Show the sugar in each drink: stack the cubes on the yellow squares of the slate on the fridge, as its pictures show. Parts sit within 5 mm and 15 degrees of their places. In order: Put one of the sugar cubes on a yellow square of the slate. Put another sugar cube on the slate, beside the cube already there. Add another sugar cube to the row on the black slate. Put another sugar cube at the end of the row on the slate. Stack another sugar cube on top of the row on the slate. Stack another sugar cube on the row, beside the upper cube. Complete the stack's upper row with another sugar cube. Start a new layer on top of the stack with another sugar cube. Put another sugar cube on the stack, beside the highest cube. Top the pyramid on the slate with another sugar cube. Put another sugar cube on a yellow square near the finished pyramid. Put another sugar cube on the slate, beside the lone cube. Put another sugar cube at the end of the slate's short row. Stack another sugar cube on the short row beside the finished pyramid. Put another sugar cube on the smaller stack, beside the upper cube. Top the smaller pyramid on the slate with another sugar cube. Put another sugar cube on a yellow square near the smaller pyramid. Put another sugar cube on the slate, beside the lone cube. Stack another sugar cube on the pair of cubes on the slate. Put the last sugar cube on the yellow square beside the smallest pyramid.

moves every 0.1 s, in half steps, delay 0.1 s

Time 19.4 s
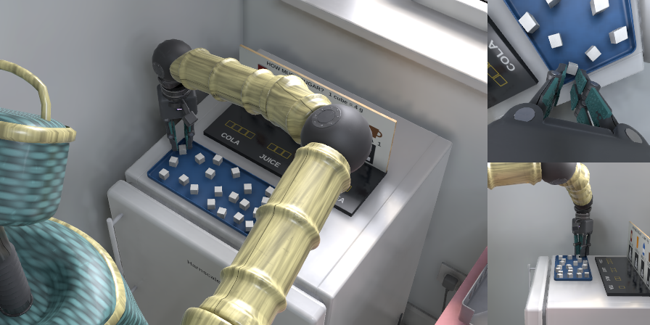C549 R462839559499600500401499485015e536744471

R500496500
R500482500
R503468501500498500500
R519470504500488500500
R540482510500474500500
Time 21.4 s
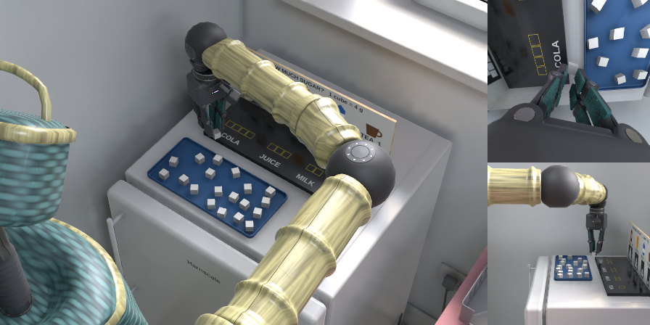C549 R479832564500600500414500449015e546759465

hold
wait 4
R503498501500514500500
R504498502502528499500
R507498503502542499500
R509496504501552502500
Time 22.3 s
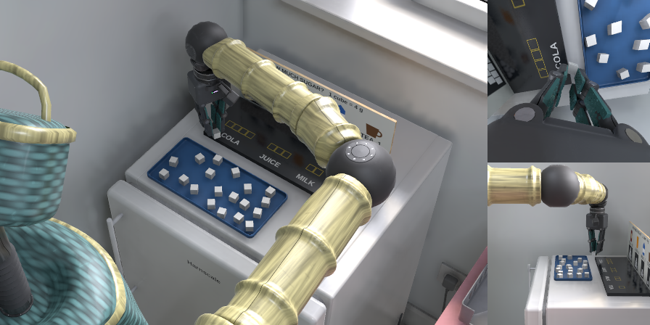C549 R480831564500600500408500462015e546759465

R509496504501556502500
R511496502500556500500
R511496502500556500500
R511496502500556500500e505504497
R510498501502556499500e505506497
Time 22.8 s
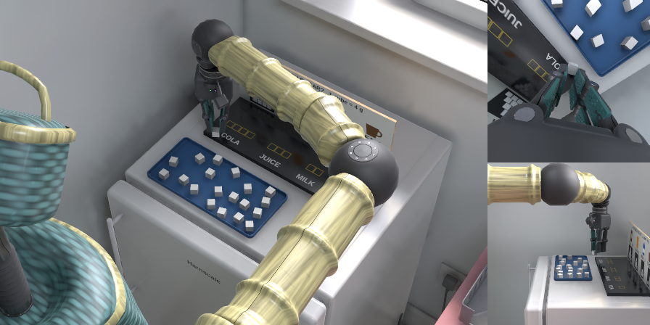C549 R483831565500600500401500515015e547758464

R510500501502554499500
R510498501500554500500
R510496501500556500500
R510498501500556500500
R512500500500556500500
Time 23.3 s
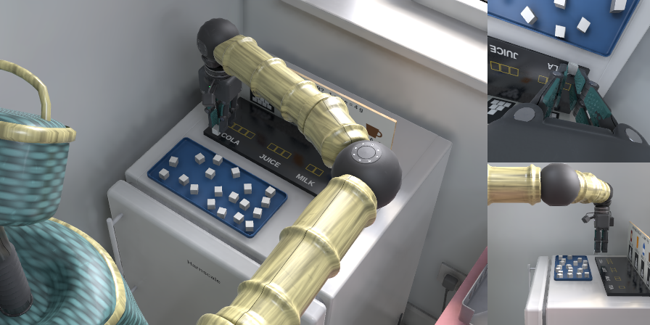C549 R486830565500600500422500563015e549758463

R513500501500556500500
R511500502500556500500e503506498
R509502504500556500500
R509504504502556499500
R510502505502556499500
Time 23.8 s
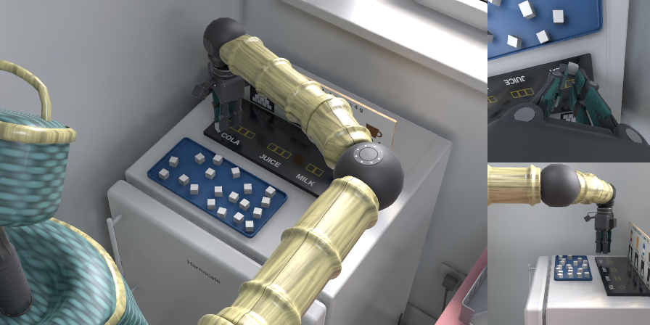C549 R489831566500600500466500594015e549758463

R510502505500556500500
R509502506500556500500
R510504508500556500500
R508504509503556501500
R506504510503554501500
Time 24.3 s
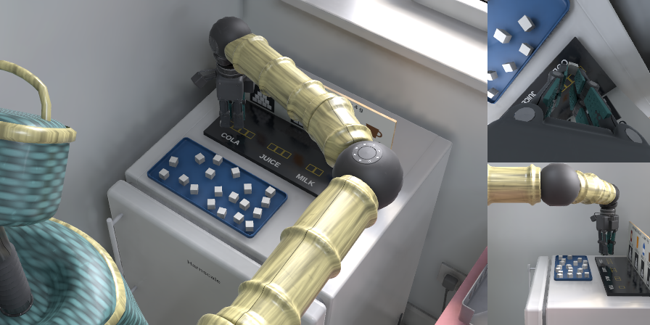C549 R492832568500600499520500598015e549758463

R508504512500550500500e494508506
R508504512500546500500e493508507
R504504510500532500500e495504503
R502502506500520500500e495502503
R501500502500510500500
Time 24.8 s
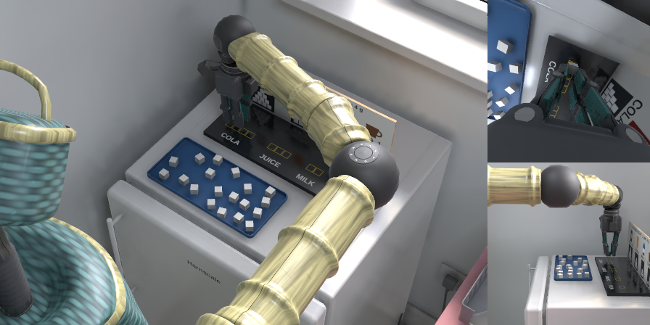C549 R494833570500600500556500583015e548759464

R500500500502504499500
hold
R500500500500500500500
hold
hold
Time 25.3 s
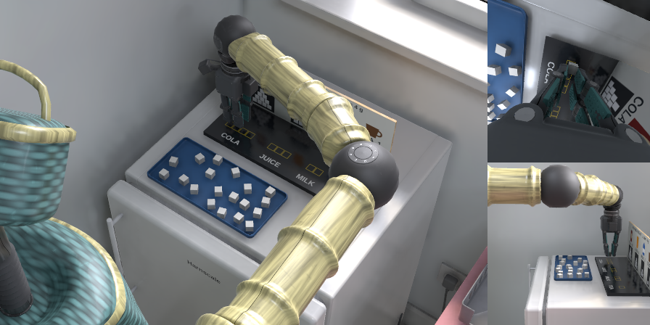C549 R494833571500600500560500580015e548759464

hold
R500510496500502500500
R500520493
R501518497
R500510500500500500508
hold
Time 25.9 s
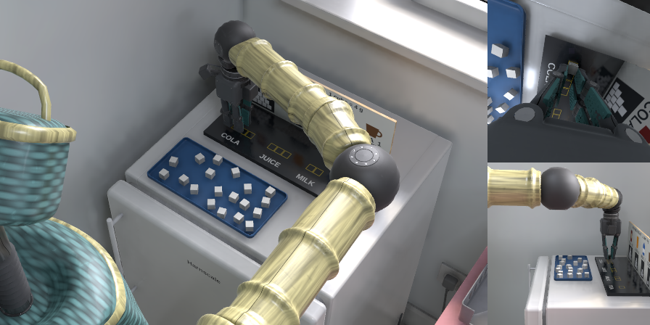C549 R494836570500600500561500579015e548760464

hold
hold
R500496500
R500486500
R498478497500502500500
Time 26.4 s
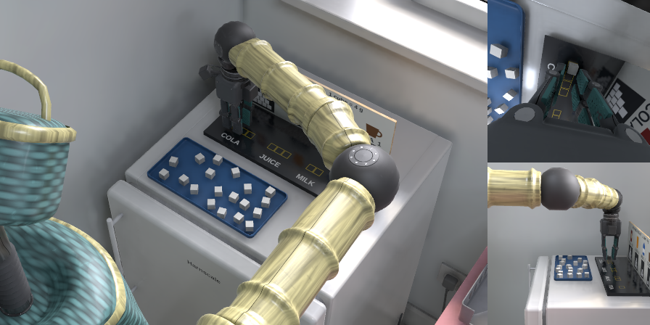C549 R494837570500600500561500579024e548761464

R489480476500514500500
R479488452500526500500
R469494425500540500500
R461496409500550500500e544496465
R456500402498554501500
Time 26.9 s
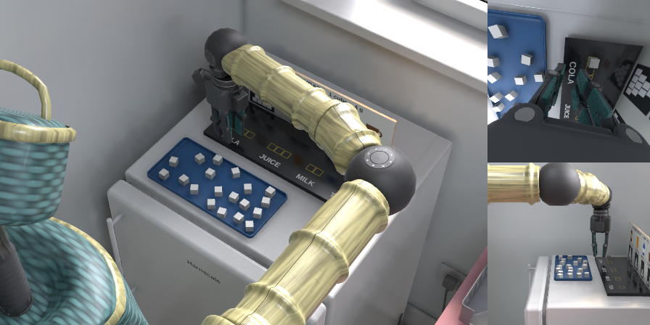C549 R489832557500600501578499563024e554757459

R455504403498554501500
R453504404498554501500
R453506404498554501500
R458508413498550501500e520502480
R463510424498544501500e513508487
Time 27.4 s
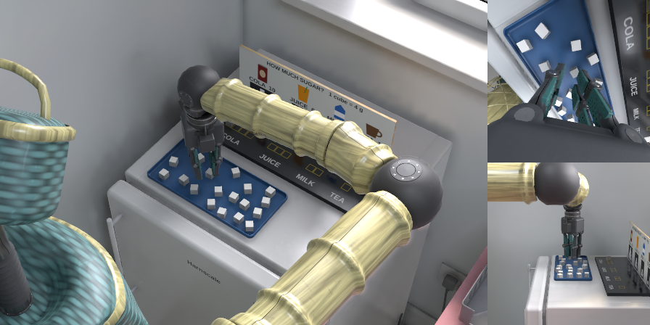C549 R477833534500600501598500521024e563755451

R472508445498532501500e507508493
R483504466498522501500
R490508480497512499500
hold
R499500498
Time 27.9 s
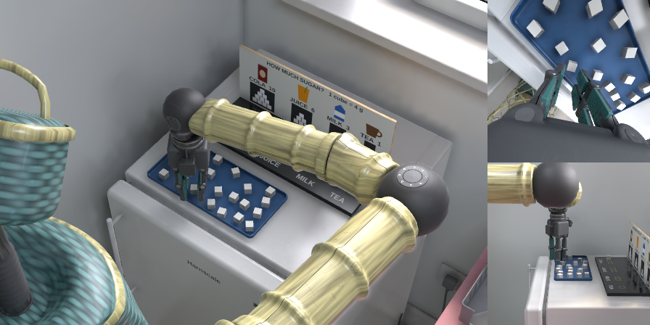C549 R471835520500600500600500494024e565756449

R499500498
hold
hold
R499510503
R499518503
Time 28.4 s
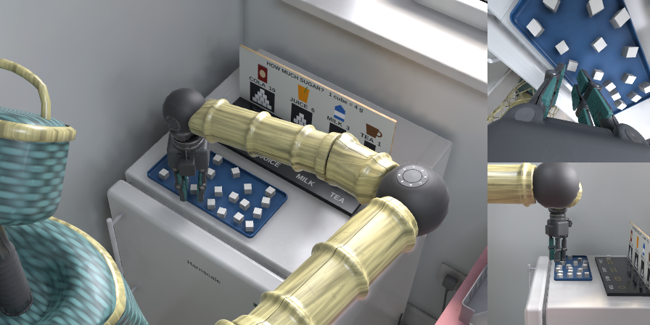C549 R470835520500600500600500494024e565756449

R500518500
R500512500500500500490
hold
hold
hold
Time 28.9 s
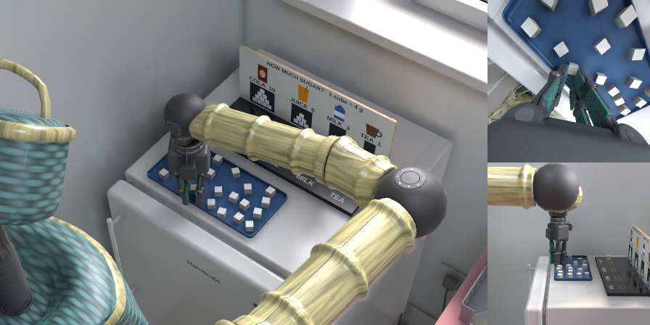C549 R470838520500600500600500494015e565758449

R500498500
R499484498
R501468502500498500500
R511470521500486500500
R525480543500474500500e500496500
R539486565498460501500e493500507
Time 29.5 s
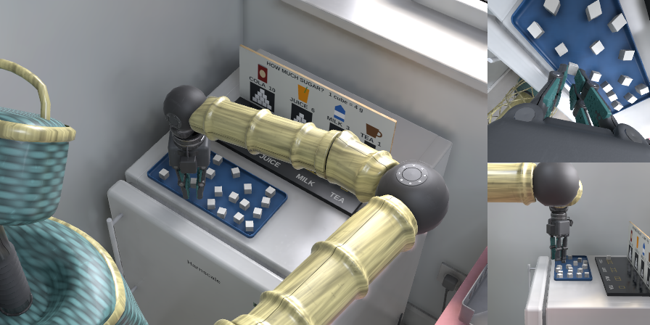C549 R471834521500600500600500496015e565755449

R549486580498450501500e491500508
R553486590500446500500
R551492591502446499500
R552492593503446501500
R551498591502446499500
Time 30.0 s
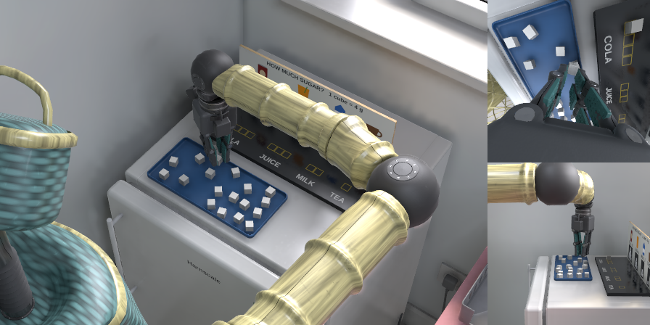C549 R485830544500600499590501543015e561755453

R547500584502450499500
R540502574502456499500
R528504555502468499500
R518504536502480499500
R509504518502490499500
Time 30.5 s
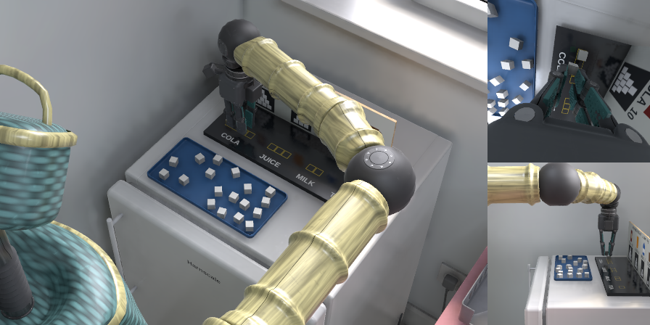C549 R497831565500600499564501577015e553757460

R503504508502496499500
R499502503502498499500
hold
hold
hold
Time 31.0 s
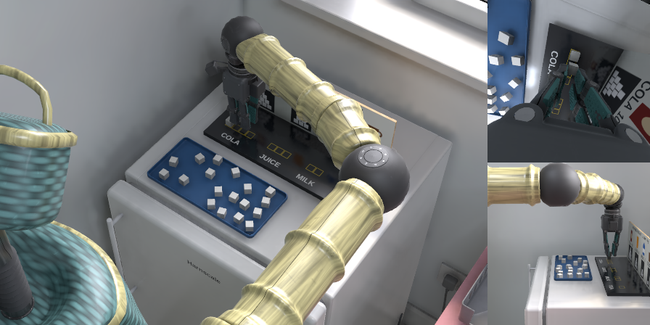C549 R498831567500600499560500580015e551757461

R499502498
R498506497
R498516497
R499524498
R500522500
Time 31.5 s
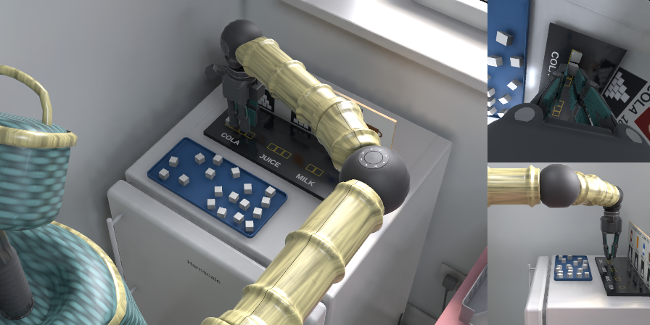C549 R498834567500600500560500580015e552758461

R500514500500500500508
hold
hold
hold
R500498500
R500488500
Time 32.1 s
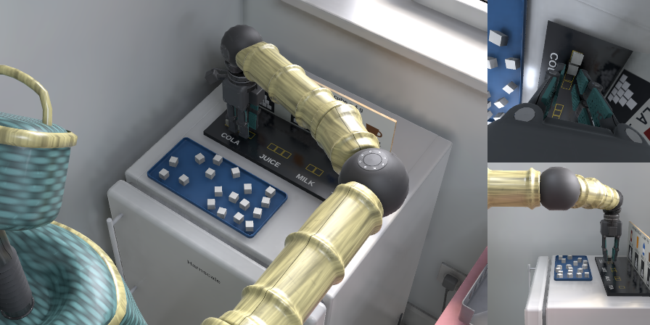C549 R498837567500600499560500580024e551760461

R501476497
R504480488500490500500
R511490476500476500500
R520496464500462500500
R524496456498454501500
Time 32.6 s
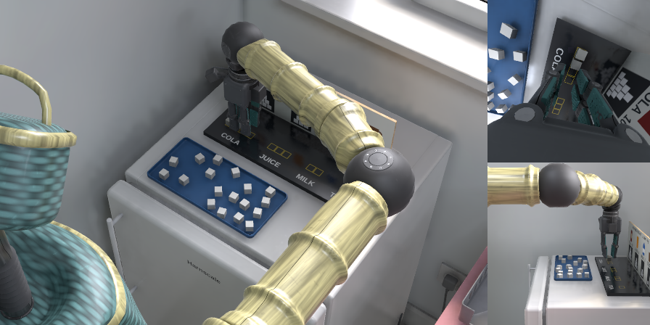C549 R499833564500600500553500585024e554758459

R525496453498450501500
R525498453500450500500
R522500453500450500500
R522500453498450501500
R520500454497450499500e534508464
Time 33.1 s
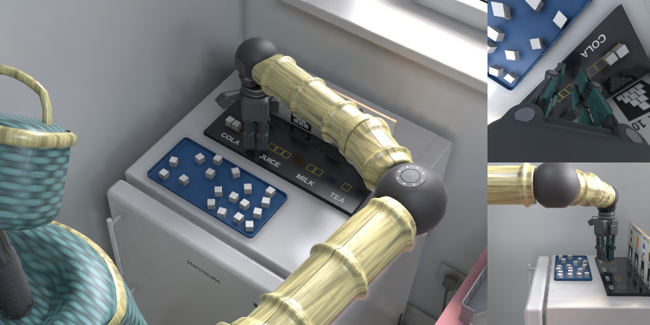C549 R505832552500600501509499600024e566756449

R520502454497448499500e531504466
R518504453498450501500e531500463
R518504453498450501500
R518504453498450501500
R518506453498450501500
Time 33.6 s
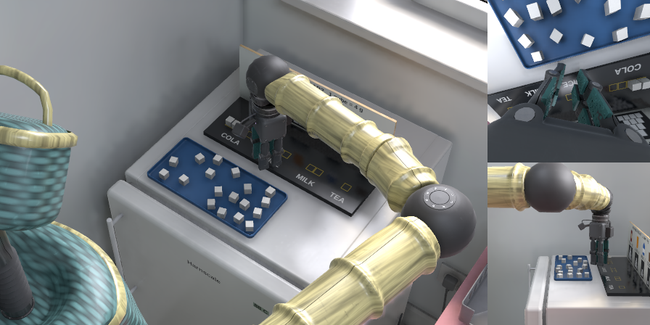C549 R511833539500600500461500592024e575756438

R514506455500454500500
R511506462500460500500
R509504473497472499500
R505504482497482499500
R501504490500490500500
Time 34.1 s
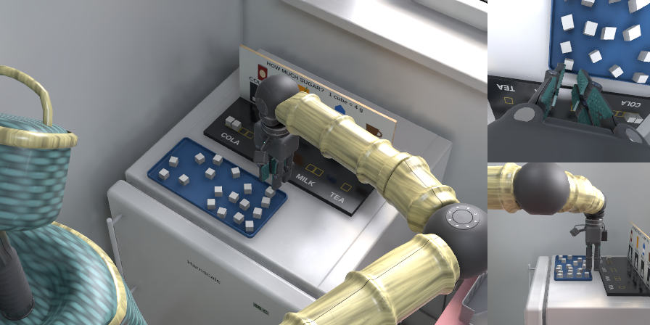C549 R515834528500600500428500569024e581756429

R501502497500496500500
hold
R500500500
hold
hold
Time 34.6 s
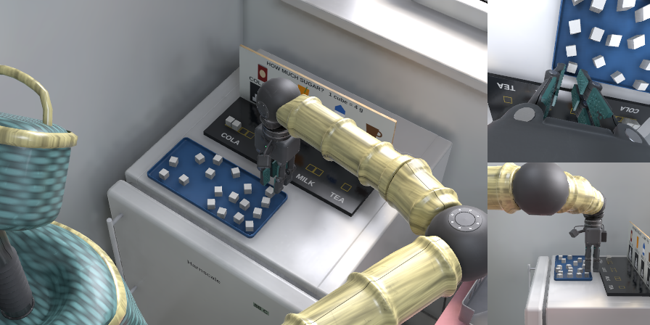C549 R515835526500600500425500566024e582756428

hold
hold
R499510503
R500518504
R499520503
R498514501500500500490e503516501
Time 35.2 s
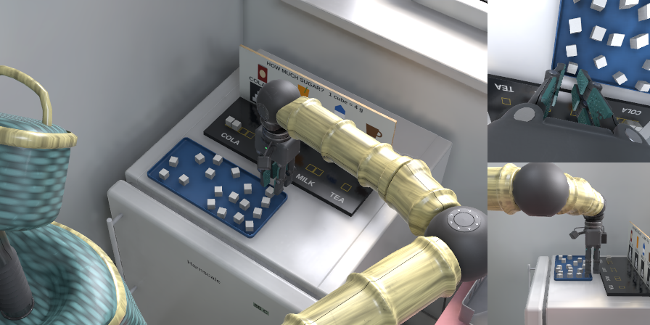C549 R515836527500600500425500566024e581757429

hold
hold
hold
R500498500
R500484500
R498468501500502500500
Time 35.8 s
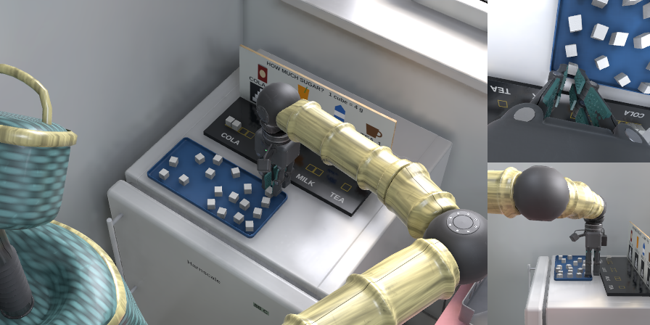C549 R515838527500600500425500566015e581759429

R495470510500512500500
R492484521500524500500
R491490534500538500500
R491490541500546500500
R486490545502550499500
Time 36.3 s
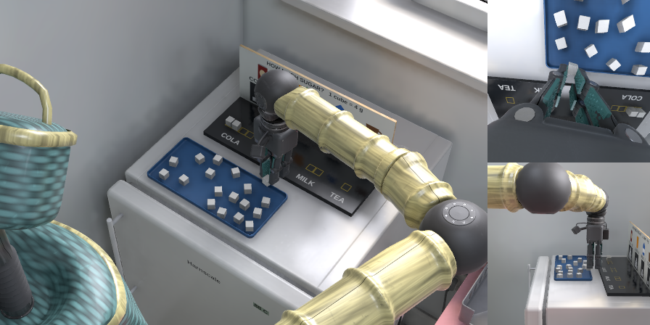C549 R514833531500600500438500578015e579756432

R486490545502552499500e475504532
R486492545502550499500
R487496544500548500500
R485494543500550500500
R482496542502550499500
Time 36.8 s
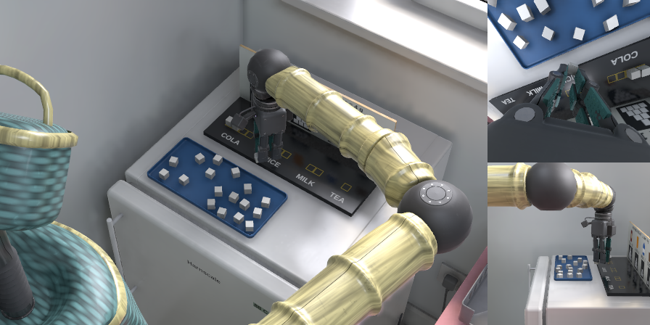C549 R511831544500600499481501598015e572756442

R482498542502550499500
R482498542502550499500
R480500543502550499500
R480500543502550499500
R480502539502546499500e469512529
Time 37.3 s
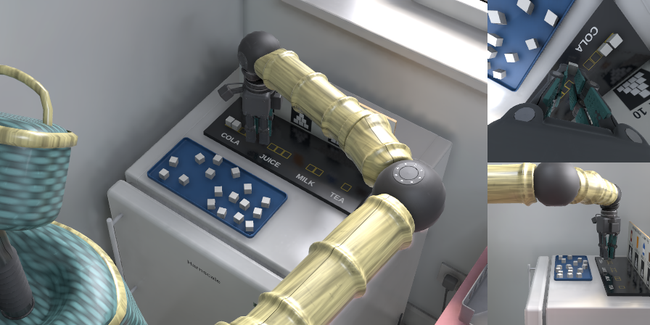C549 R506830556500600499529501596015e563755451

R484502534502540499500e473512524
R487504525501528502500e480506517
R491504515501518502500
R495502508502510499500
R498502504
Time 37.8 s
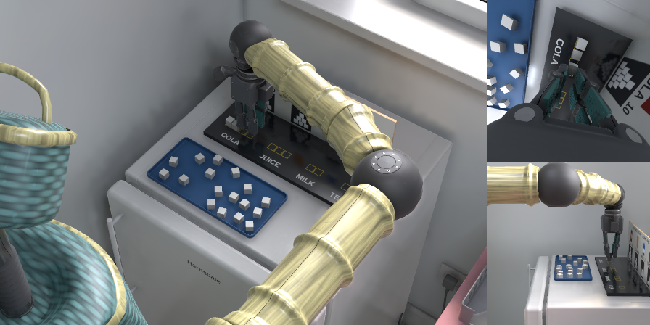C549 R502831564500600499559501581015e556757458

hold
hold
hold
R501508497
R502518499500502500500
R502522499
